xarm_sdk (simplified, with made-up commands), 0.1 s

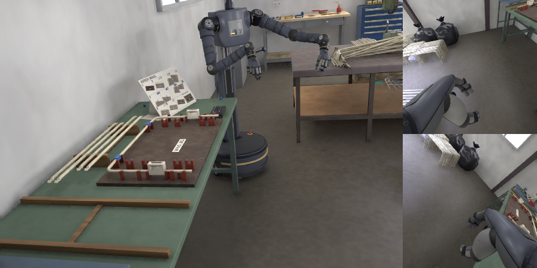R 504 -90 952, -1 1 -100, 95 -32 -1, 42, tips 15 18 124, 24 75 125, 7 76 125, -10 41 66, -21 39 60. L 658 322 952, -19 -32 -93, -96 28 10, 42, tips 15 -18 124, 23 -75 125, 7 -75 125, -10 -40 66, -22 -39 60. Base. Camera 2554 -1479 1562, -85 38 -37, 45 89 -11
right.set_servo_cartesian([504.0, -90.4, 951.9, -179.5, -0.4, 71.3])
right.set_gripper_position(375)
right.move_thumb(15.4, 18.0, 124.4)
right.move_index(23.6, 75.3, 125.5)
right.move_middle(6.6, 75.5, 125.4)
right.move_ring(-9.8, 40.5, 66.0)
right.move_little(-21.0, 38.6, 59.7)
left.set_servo_cartesian([658.5, 322.3, 951.7, 173.9, -20.9, -104.0])
left.set_gripper_position(370)
left.move_thumb(15.1, -18.4, 124.2)
left.move_index(23.3, -75.1, 124.9)
left.move_middle(6.7, -75.3, 124.9)
left.move_ring(-9.6, -40.1, 65.8)
left.move_little(-21.7, -38.6, 59.5)
base.move(0.0, 0.0, 0.0)

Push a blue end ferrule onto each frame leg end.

right.set_servo_cartesian([504.0, -91.4, 952.8, -179.5, -0.4, 71.4])
right.set_gripper_position(374)
right.move_thumb(15.4, 18.1, 124.4)
right.move_middle(6.6, 75.6, 125.3)
right.move_ring(-9.9, 40.3, 65.8)
right.move_little(-20.7, 38.6, 59.7)
left.set_servo_cartesian([658.7, 321.5, 952.0, 173.9, -20.9, -104.0])
left.set_gripper_position(374)
left.move_thumb(15.1, -18.5, 124.2)
left.move_little(-21.5, -38.6, 59.6)
base.move(8.1, -0.4, -5.9)
